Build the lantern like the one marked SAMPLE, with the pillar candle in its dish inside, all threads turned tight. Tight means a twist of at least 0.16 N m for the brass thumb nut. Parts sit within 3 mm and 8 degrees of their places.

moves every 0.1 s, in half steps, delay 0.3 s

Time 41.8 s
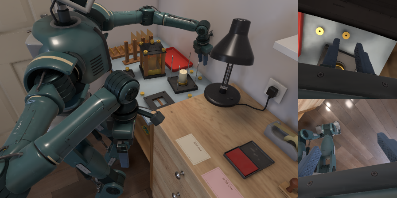C541 R485631347500600500493500400110e429600304 L579677524517598508547499412030e499616543

L499552502
L498542499
L500530500
L500514500
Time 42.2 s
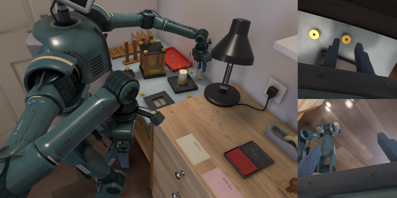C541 R485631347500600500493500400110e429600304 L579688524517598508547499412030e500620541

L500506500
hold
L500500500
hold
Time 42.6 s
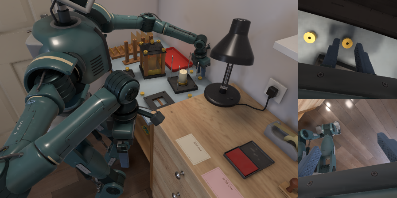C541 R485631347500600500493500400110e429600304 L579693524517598508547499412030e500622540

L498506499
L499516497502498501500
L499524497
L499528497
L500528500
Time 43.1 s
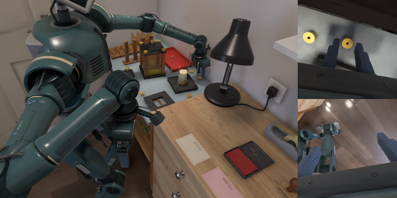C541 R485631348500600500493500400110e429600304 L579695523516598509547500412030e500622539

L500522500
L500510500
hold
L500500500
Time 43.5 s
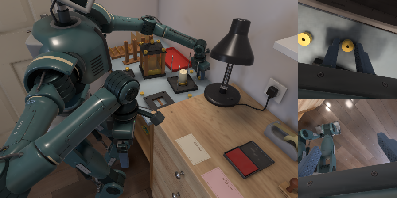C541 R485631348500600500493500400110e429600304 L579700523516598509547500412030e501625537

L500500500500500500486
hold
hold
hold
hold
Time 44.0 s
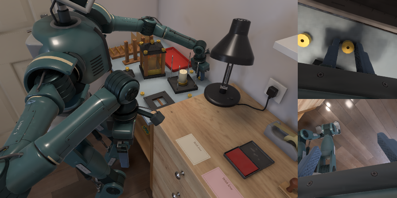C541 R485631348500600500493500400110e429600304 L579701523516598509547500412024e501625537

L500500500500500500492
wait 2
L500488500
L500470500
L502440501
L500418500
L499400497e497452522
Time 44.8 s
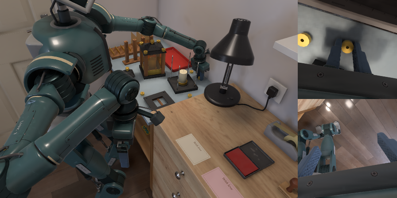C541 R485631348500600500493500400110e429600304 L579699523516598509547500412022e501624538

L495396492
L488396478500502500500
L479402462
L472410448
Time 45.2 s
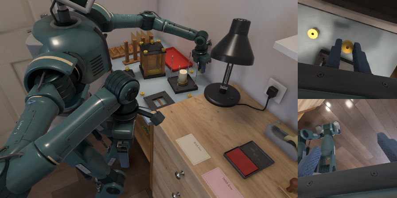C541 R485631348500600500493500400110e429600304 L579682523517598509548500412022e500615543

L466418439
L459430430e507472497
L457446424e511476490
L454480420e510494488
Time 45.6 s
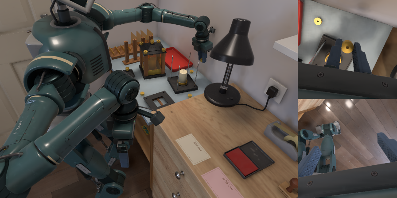C541 R485631348500600500493500400110e429600304 L574662514517598509547500412022e499609545

L456514421499500502500e514506483
L461554432
L469578441
L470590447
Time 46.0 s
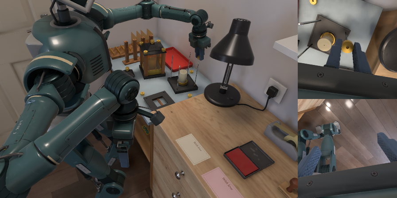C541 R485631347500600500493500400110e429600304 L565654498517598509547500412022e501607543

L472592448
L472592448500500500500
L471590450
L471586453e508536469
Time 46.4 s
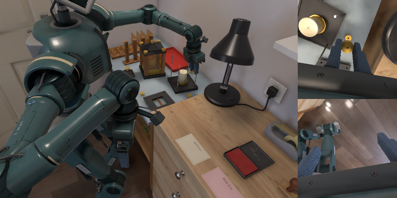C541 R485631348500600500493500400110e430600304 L559670486517598509547500412022e503615539

L475578458
L483558467
L489536481
L494514491
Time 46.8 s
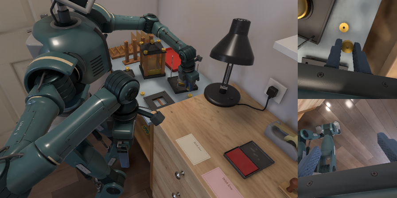C541 R485631348500600500493500400110e429600304 L553688475517598509547500412022e505623532

L498504496
hold
hold
L500508500
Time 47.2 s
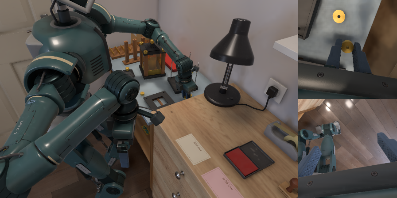C541 R485631348500600500493500400110e429600304 L551695472517598509547500412022e505626530

L499516502
L499522502499500502500
L499520502
L500512500
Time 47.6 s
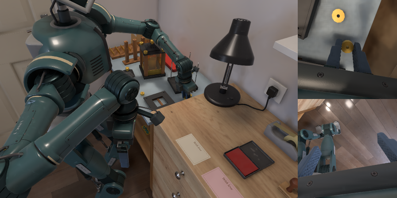C541 R485631347500600500493500400110e429600304 L551697472517598509547500412022e504627530

hold
L500500500
hold
hold
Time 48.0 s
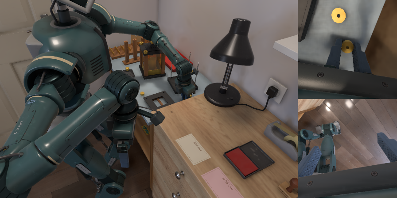C541 R485631347500600500493500400110e429600304 L551699472516598508547500412022e504628530

L500502500
L500506500
L500508500
L500508500
L500506500
L500506500
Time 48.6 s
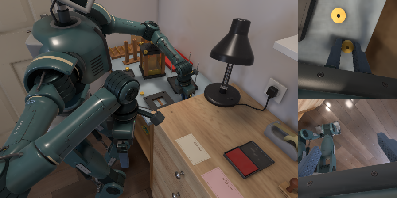C541 R485631348500600500493500400110e429600304 L551700472516598508547500412022e504628530

L500508500
L500500500
hold
hold
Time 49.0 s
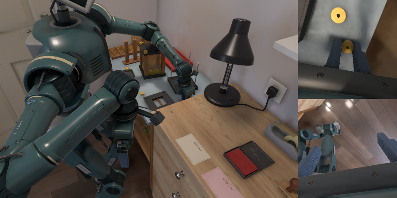C541 R485631348500600500493500400110e429600304 L551701472516598508547500412022e504629529

hold
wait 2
L500500500500500500510
hold
hold
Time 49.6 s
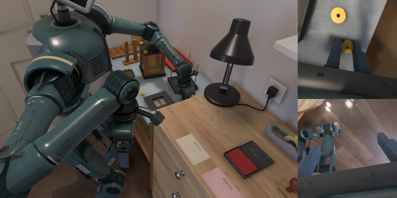C541 R485631347500600500493500400110e429600304 L551701472516598508547500412022e504629529

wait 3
L500486500
L502466501
L500438507
L499414516502500501504
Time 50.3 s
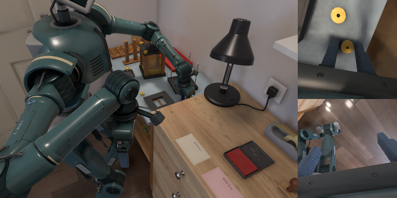C541 R485631348500600500493500400110e429600304 L551701472516598508547500412032e504629530

L499400528501502503500
L496396538e490450541
L495396544499502502500e486446543
L495396544499502502500e483450541
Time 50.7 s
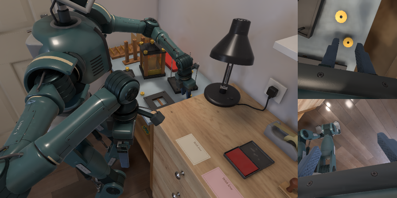C541 R485631348500600500493500400110e429600304 L551687474516598509547500412036e504622534

L497400541499502502500e485452533
L498408544501502503500
L496432557501504503500
L493458577498504503500
